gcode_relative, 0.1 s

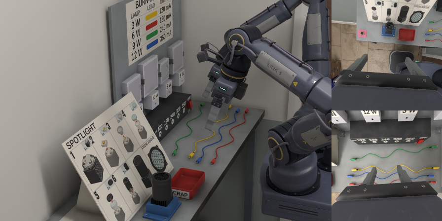R 457 -223 179, 42 3 -91, 7 -100 0, 59. L 236 343 341, 30 -1 -96, 0 -100 0, 110. Base. Camera -178 1613 926, 37 -84 -39, -92 -40 -2

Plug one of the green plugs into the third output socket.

T1 G91 G1 X3.5 Y14.0 Z-6.8 A0.0 B0.4 C5.3 S44.0
